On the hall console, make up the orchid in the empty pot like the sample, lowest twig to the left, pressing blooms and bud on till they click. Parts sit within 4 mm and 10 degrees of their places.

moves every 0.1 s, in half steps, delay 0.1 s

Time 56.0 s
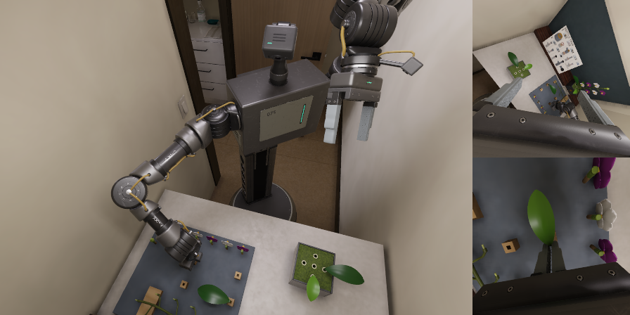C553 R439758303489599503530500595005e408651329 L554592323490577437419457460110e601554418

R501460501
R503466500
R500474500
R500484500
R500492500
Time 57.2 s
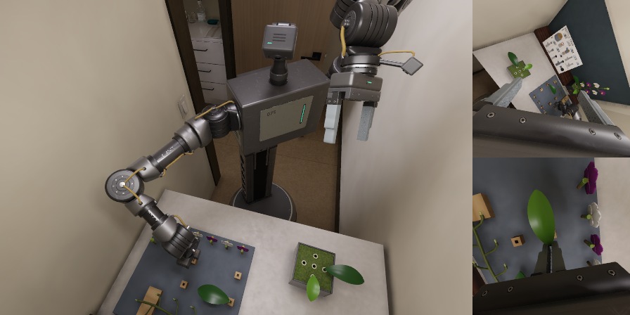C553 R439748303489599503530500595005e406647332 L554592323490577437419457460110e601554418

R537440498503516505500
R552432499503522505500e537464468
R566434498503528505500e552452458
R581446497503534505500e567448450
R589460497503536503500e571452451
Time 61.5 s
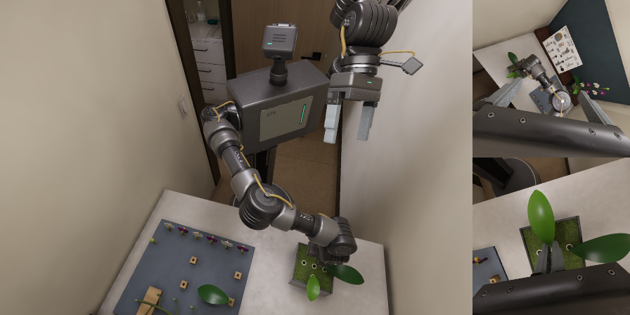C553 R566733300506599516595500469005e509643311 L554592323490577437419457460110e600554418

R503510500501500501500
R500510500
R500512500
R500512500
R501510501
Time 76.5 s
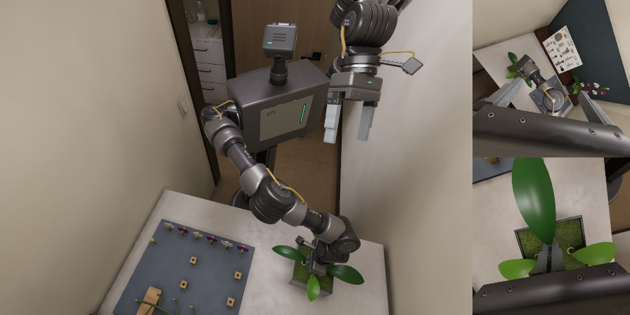C553 R557740295485599506532499595005e517642315 L554592323490577437419457460110e601554418

R499524501
R500518500
R500512500
R501506501
R500502500500500500519
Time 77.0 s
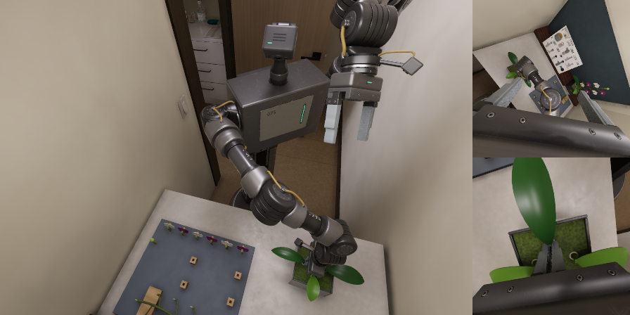C553 R557745295485599506532499595005e518647315 L554592323490577437419457460110e601554418

R500500500
hold
hold
hold
R500494500
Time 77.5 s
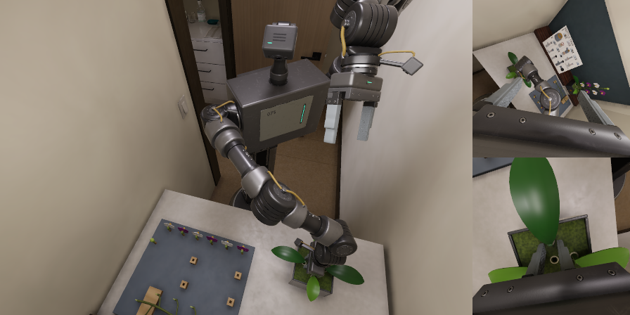C553 R557746295485599506532499595024e518647315 L554592323490577437419457460110e601554418

R500486500
R497470500
R493458499
R483446492
R467444486
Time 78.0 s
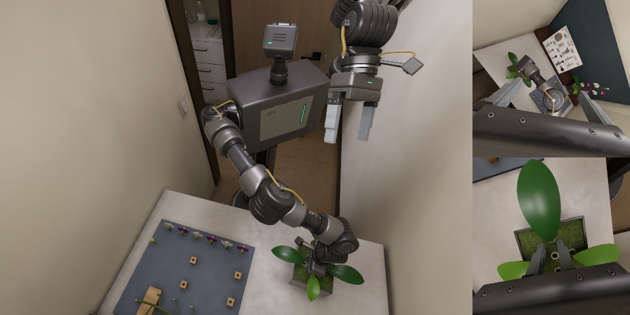C553 R555738295485599505532500595024e516641314 L554592323490577437419457460110e601554418

R443452476
R423468469501498501500
R406484461
R399496457500498500500
R394504456
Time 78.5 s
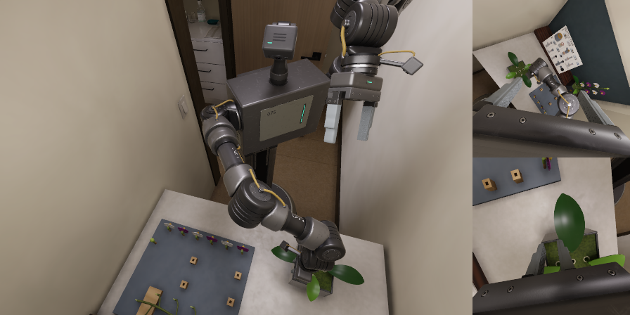C553 R536731287485599506531499595024e498634308 L554592323490577437419457460110e601554418

R396506457
R396508460
R398510464500498500503
R397514477
R396516496500498500505
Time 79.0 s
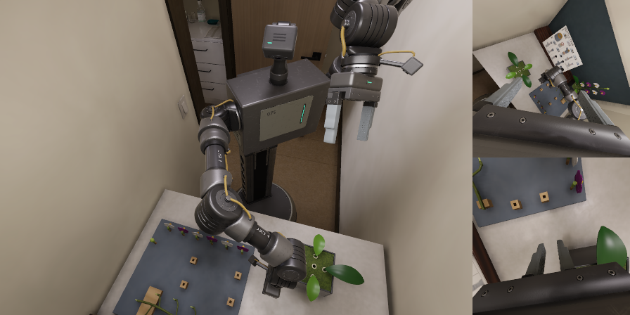C553 R513733278485599505530499595024e482633305 L554592323490577437419457460110e601554418

R395518516
R394518531500500503503e394508507
R395520540
R395522545500500503503
R396520544
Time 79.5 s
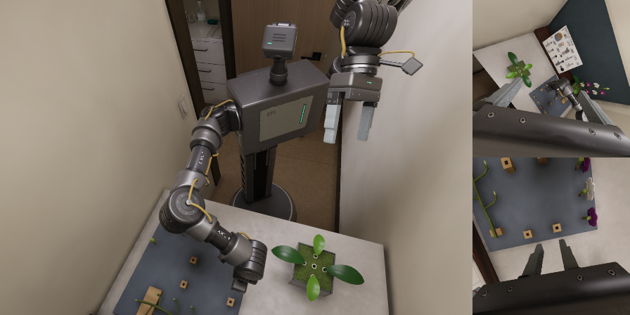C553 R487737283484599505530500595035e457635306 L554592323490577437419457460110e600554418

R396520544500500500503
R395522545e397524537
R395522545501500501503e395526543
R392522545e405520546
R397522542e412518550
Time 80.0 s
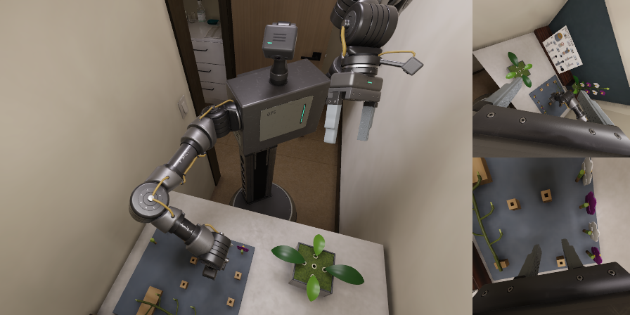C553 R458743295484599505530500596041e427639316 L554592323490577437419457461110e601553418

R404524541e418522553
R417524536499500501503e428526551
R435528528e448526540
R456534519e469528526
R478538510e486532512 Le499502501
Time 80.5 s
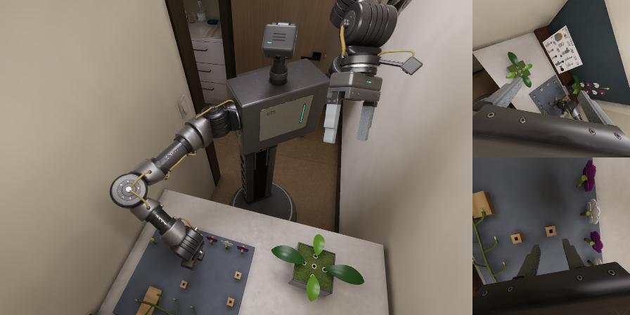C553 R439750303483598505530500596044e411645327 L554592324490577437419457461110e601554418

R493540502e499528501
R500538500e507522495
R500534500e507518495
R500522500e505516497
R500516500e504518498
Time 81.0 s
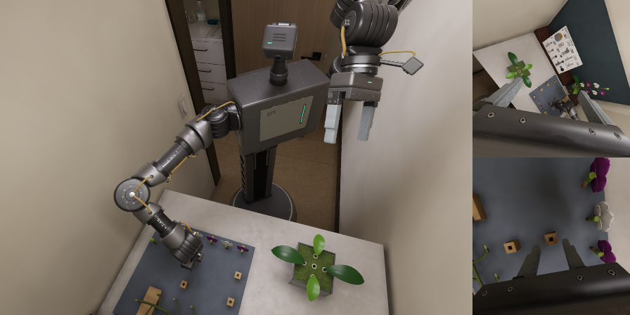C553 R438759303483598505530500596044e412651326 L554592323490577437419457460110e600554418

hold
hold
hold
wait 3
R499504501
R499508501
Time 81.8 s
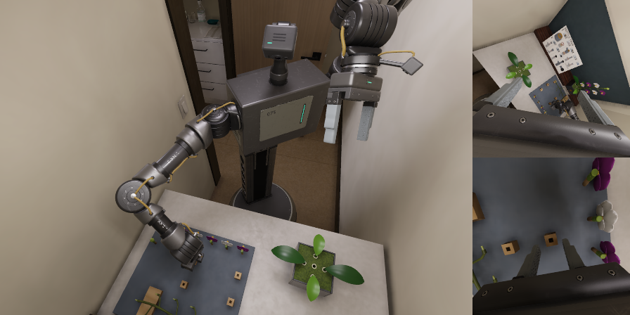C553 R438760303483598505530500596044e412652326 L554592323490577437419457460110e600554418

R499514501
R497518500
R496524502
R496526502
R496526502
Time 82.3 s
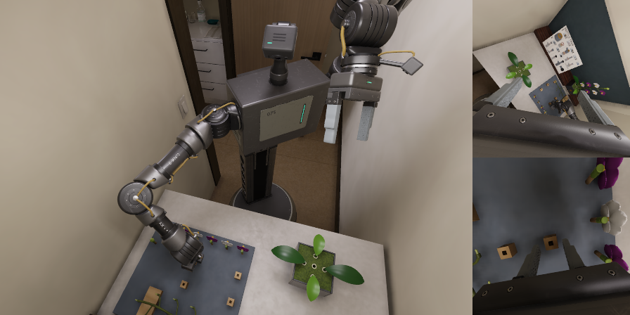C553 R438764303483598505530500596044e413654326 L554592323490577437419457460110e600554418

R496522502
R497516503
R499510501
R500506500
hold
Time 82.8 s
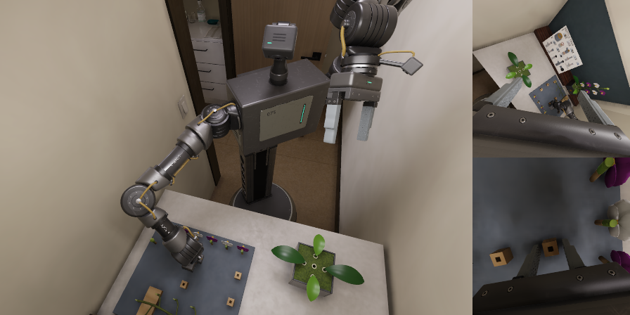C553 R437769304483598505530500596044e413657326 L554592323490577437419457460110e600554418

hold
R500498500500500500460
R500498500500500500460
R500500500500500500460
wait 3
R501498501500500500469
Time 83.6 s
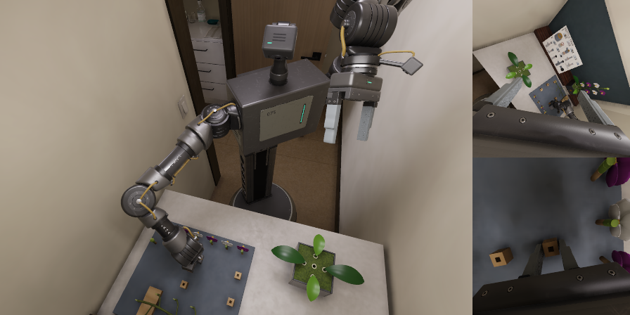C553 R437769304483598505530500596026e414657326 L554592323490577437419457460110e600554418

hold
hold
R502498507
R505498512
R507498525
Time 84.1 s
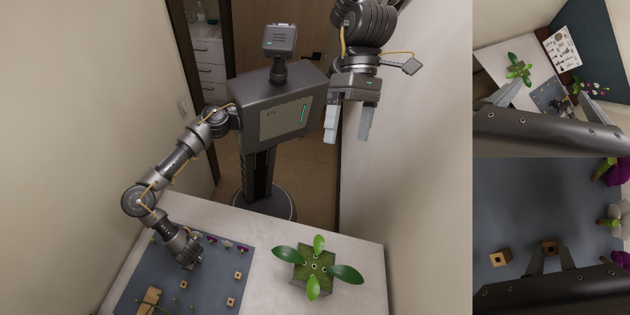C553 R437769304483598505530500596026e413657326 L554592323490577437419457460110e600554418

R512498535
R514498542
R514498545
R512498543
R512500543
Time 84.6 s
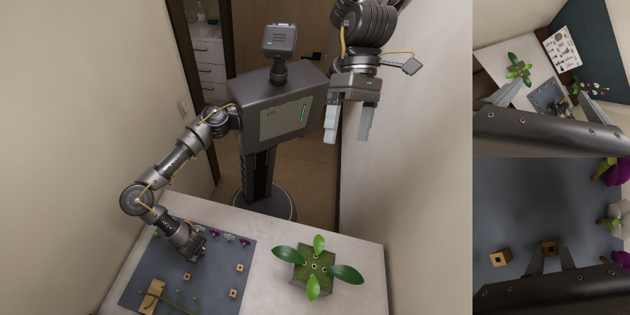C553 R439769312483598505530500596026e412658327 L554592323490577437419457460110e600554418

R514500542
R514500545
R514500545
R512500543
R512500543
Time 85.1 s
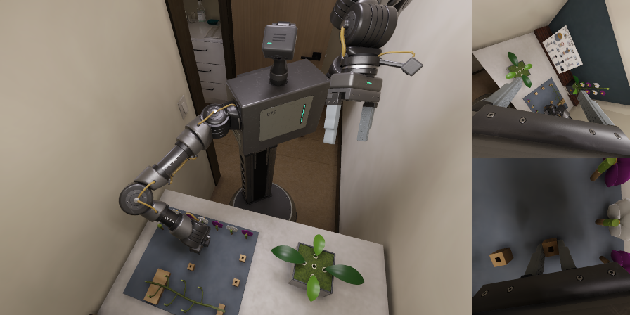C553 R443769323483598505530500596026e410659329 L554592323490577437419457460110e600554418

R512500543
R514500545
R514500545
R514500542e500514503
R512500538e500514503
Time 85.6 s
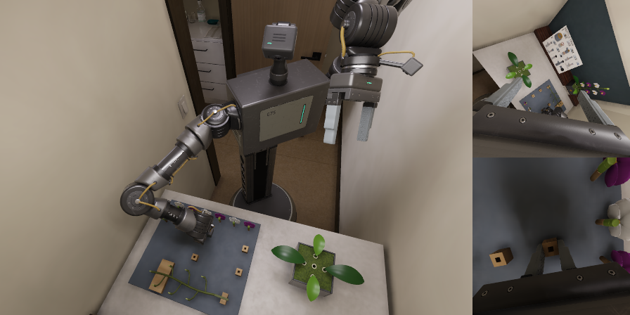C553 R445769332483598505530501595026e410660329 L554592323490577437419457460110e600554418

R510500531
R507500522
R504500514
R502500507501500499518
hold
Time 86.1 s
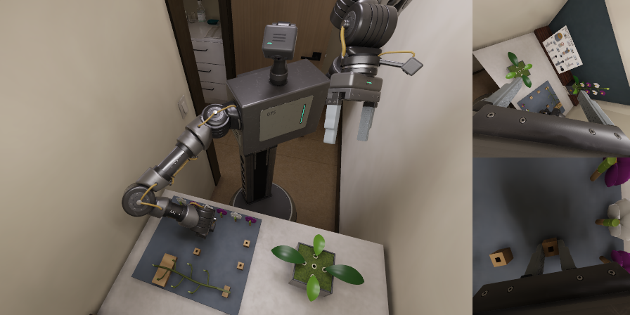C553 R447769337483598505530500596026e410662329 L554592323490577437419457460110e600554418

hold
hold
hold
hold
R501498499
R501494499
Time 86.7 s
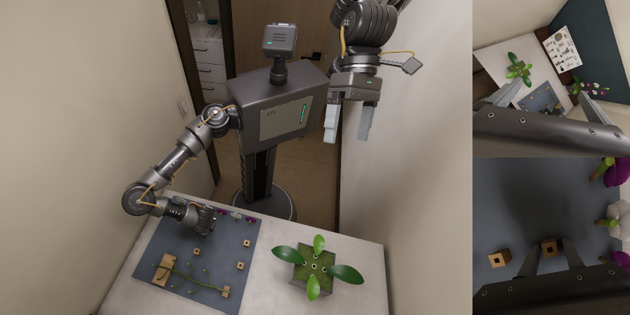C553 R447769337484599505530500595044e410662330 L554592323490577437419457460110e600554418

R503486500
R503474500499500501500
R504462498
R505448497
R507434498
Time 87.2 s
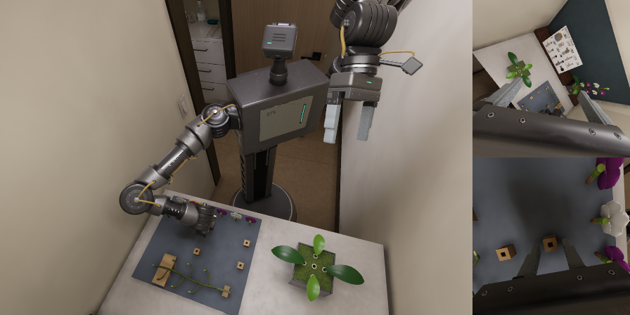C553 R448763337483598505530501595044e410660330 L554592323490577437419457460110e600554418

R506426500
R503424500
R501438499501500501500e494464500
R500458500e504468496
R501480501
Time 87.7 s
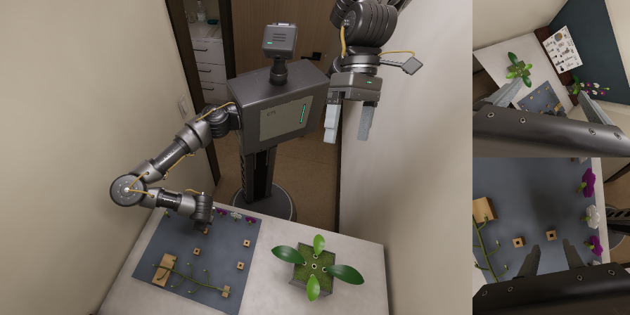C553 R449746337483598505530500595044e407652331 L554592324490577437419457460110e600554418

hold
R501498499
hold
R500500500
hold
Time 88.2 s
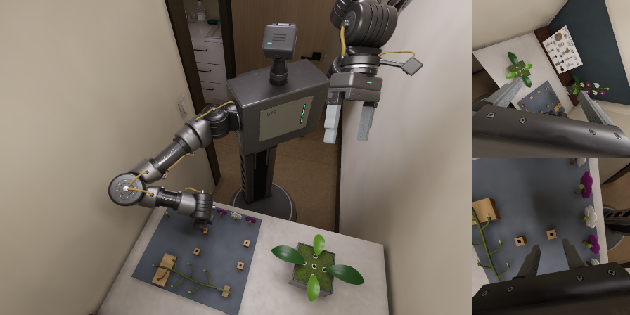C553 R449745337483598505530500596044e408649330 L554592323490577437419457460110e600554418

hold
hold
hold
R503498500
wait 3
R501498493501500496500
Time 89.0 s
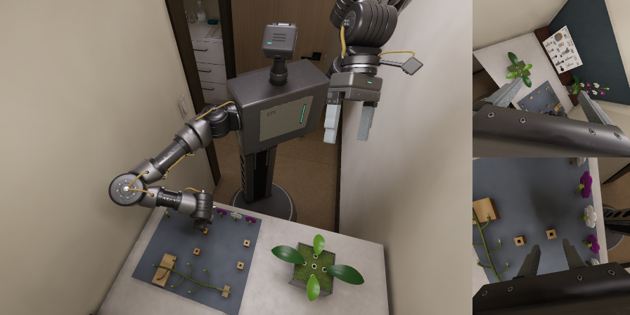C553 R449745337483598505530500596044e408649330 L554592323490577437419457460110e600554418

R502496480502500491500
R504492460505502486500
R506488446507502477500
R509482427510504471500
R508480416511504467500
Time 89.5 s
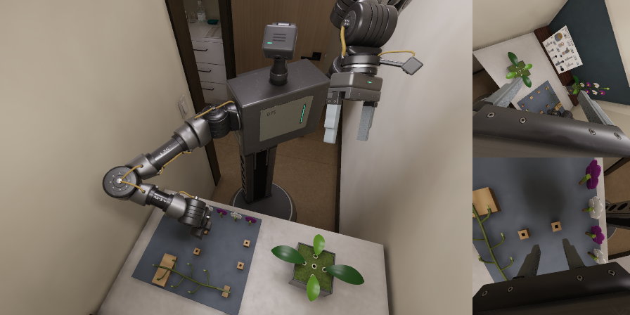C553 R450742326498599511530491595044e401647337 L554592324490577437419457460110e600554418

R511478410511504464500
R509476409512504463500
R511476410512504463500
R511476410511504464500
R511476410511504464500
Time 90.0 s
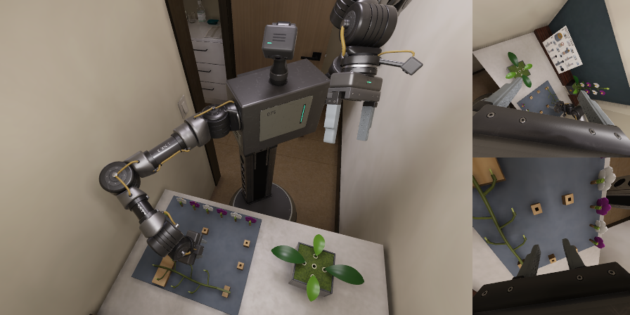C553 R453737304529594521528471592044e401646336 L554592323490577437419457460110e600554418

R509476409512504465500e547498451
R509476409512504465500e562498440 Le501500499
R508474410512506465500
R509476422511506467500
R506484433508504473500
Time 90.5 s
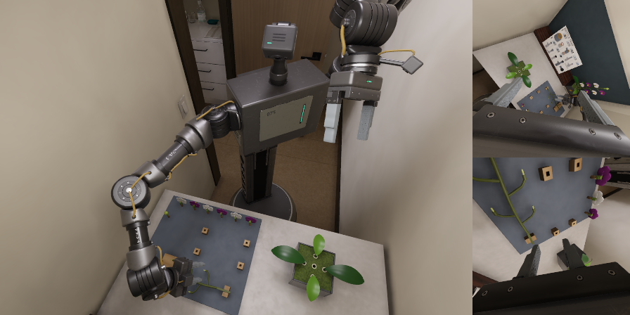C553 R455731282556578529520454587044e418647321 L554592323491577437419457460110e601554418

R506484449506502481500
R504488466502502489500
R502492483501502493500
hold
hold
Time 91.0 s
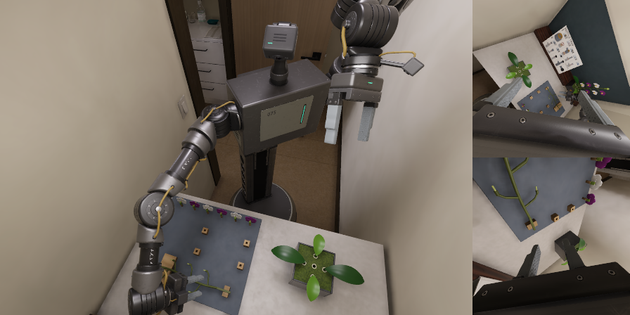C553 R456728275564571530516450585044e432650313 L554592323490577437419457460110e601554418

hold
hold
R500506500 L503504500
R501518501e500518500 L501518501e500518500
R501534501e500536500 L500536500e500536500
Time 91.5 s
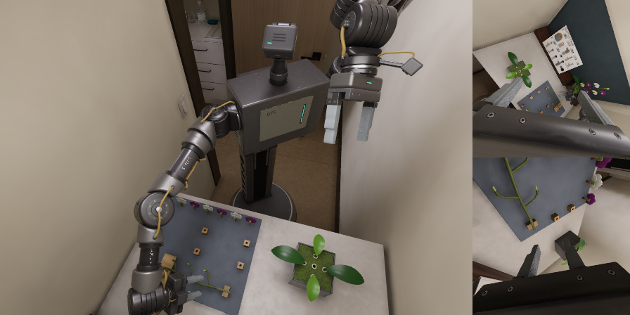C553 R455729275564571530516450585044e431650313 L554593323490577437419457460110e601554418

R500548500e500548500 L500548500e500548500
R499550499e500548500 L499550499e500548500
R500544500e500544500 L500544500e500546500
R500530500e500532500 L501530501e499536501
Le499518501
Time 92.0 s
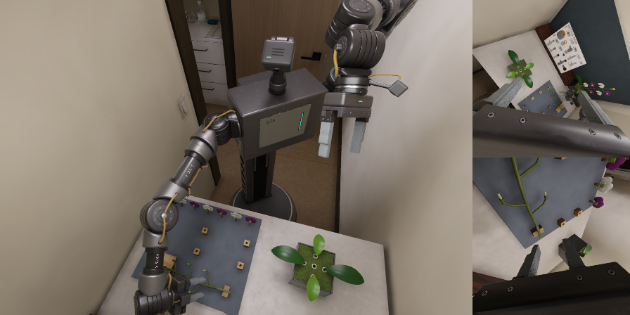C553 R455740274564571530516450585044e432660313 L554604323490577437419457460110e601564418

hold
hold
hold
hold
R501510501500500500493
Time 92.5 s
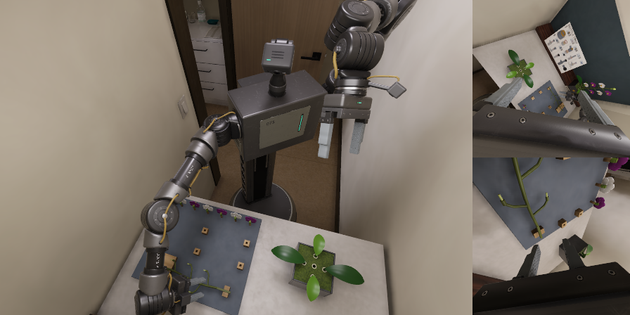C553 R455741275564571530516450585044e431662313 L554605324490577437419457460110e601566418

R501518501500500500482
R501530501
R500538500500500500491
R501548501
R501550501
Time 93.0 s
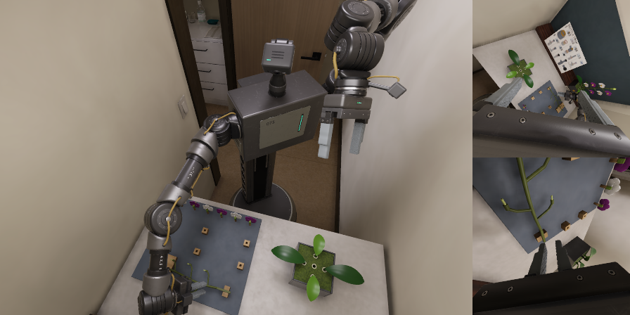C553 R455747275564571530516450585018e433666313 L554605324490577437419457460110e601566418

R503546500499500501500
R503540500
R501532501
R503526503
R501518501500500500500e513520498
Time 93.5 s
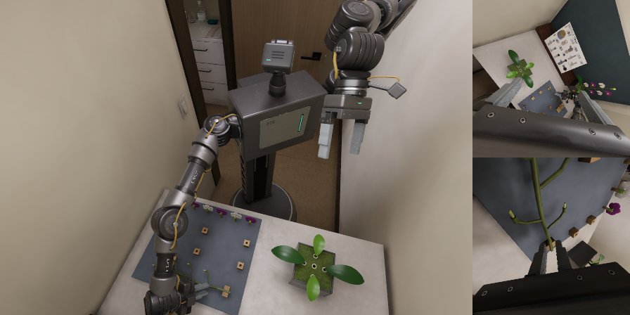C553 R456758275563571530516450585018e436674313 L554605323490577437419457460110e601566418

R501512501
hold
hold
hold
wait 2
R501504501
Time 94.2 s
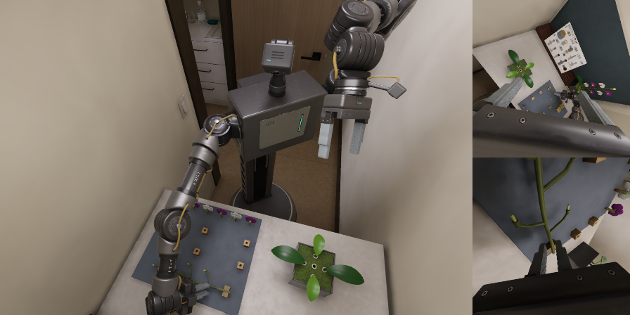C553 R456760275563571530516450585018e437677313 L554605324490577437419457460110e601566418

R507510504
R512518508
R515520508
R515520508
R515518508
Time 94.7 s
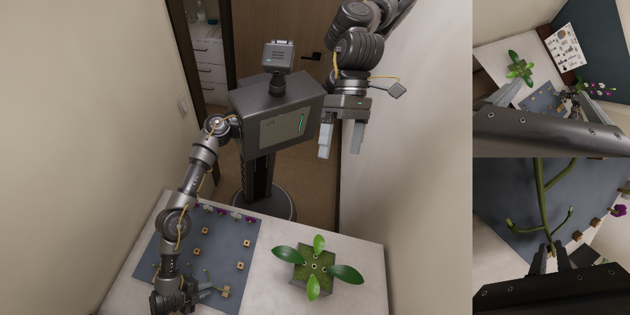C553 R458763276563571530516450585018e437679313 L554605323490577437419457460110e601566418

R515516508
R513514506
R510510504
R507508504
hold
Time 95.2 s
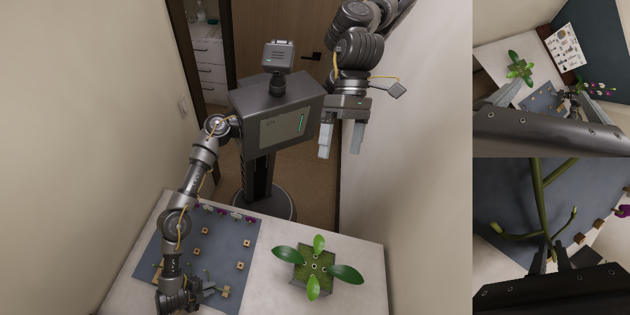C553 R461767278563571530516450585018e437681314 L554605323490577437419457460110e601566418

hold
hold
R499500501500500500482
hold
hold
hold
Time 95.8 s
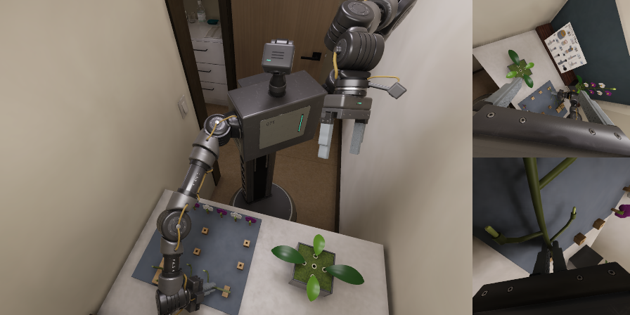C553 R462767278563571530516450585007e437681314 L554605324490577437419457460110e601566418

hold
L500500500
R501496499
R501490499
R500482500
R499472501
R501466501
R501464501
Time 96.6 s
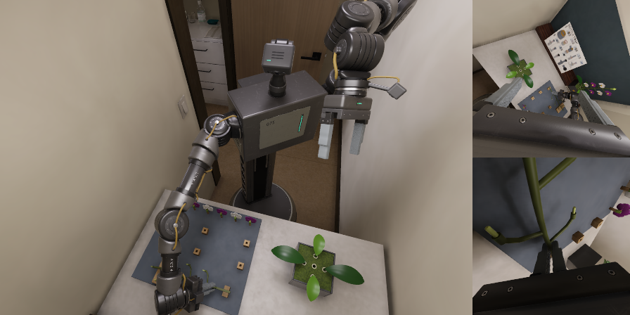C553 R462764278563571530516450585006e435679314 L554605323490577437419457460110e601566418

R501468501
R500474500
R500484500
hold
hold
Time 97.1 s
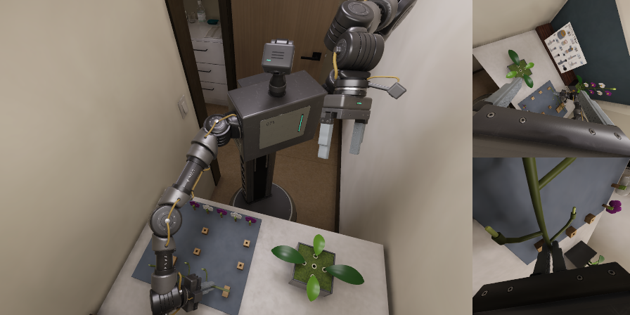C553 R462757278563571530516450585006e431673315 L554605323490577437419457460110e601566418

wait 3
R503490503503502503500e501496501
R506480505506504503500e496490502
R513462509510508507500
R518450513518512510500
R526436516521516513500e471458509
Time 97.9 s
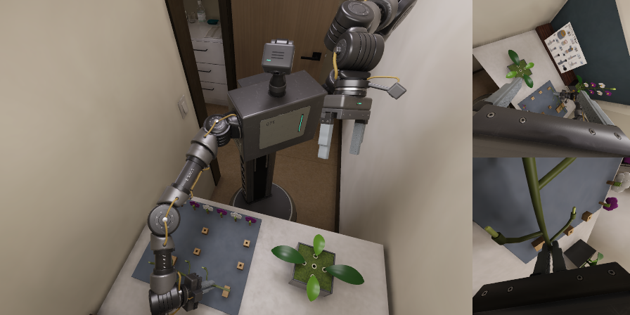C553 R463754279563571531519447583006e430671315 L554605323490577437419457460110e601566418

R535434518525518514500e475452507
R541436518526520516500e481452507
R548444519529522515500e492460503
R552450517529522515500e500470500
R556454515529524515500e504478496
